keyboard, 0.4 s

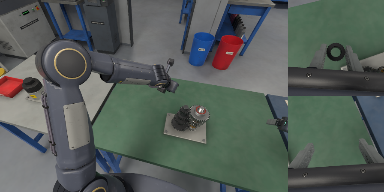R 539 483 263, 31 79 53, 87 0 -49, 90. L 134 517 517, 38 77 51, 80 0 -60, 37. Base. Camera 701, 0 75 66, 100 0 0

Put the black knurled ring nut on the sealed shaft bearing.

L> d60 r35 s71 e8 x10
